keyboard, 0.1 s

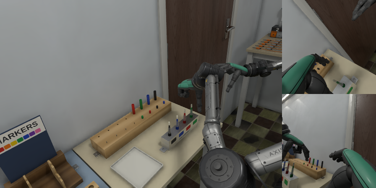R 327 469 855, -78 53 -34, -62 -70 35, 96, tips 15 -12 123, 21 106 124, 4 106 125, -13 107 122, -28 104 102. L 164 479 717, -4 100 8, 38 9 -92, 96, tips 15 12 123, 23 -105 124, 6 -106 125, -10 -40 66, -22 -39 59. Base. Camera 610, -5 51 86, 100 10 0

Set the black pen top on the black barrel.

L> a2 r4 w4 thumb 0 -5 1 index 0 5 1 middle 0 5 0
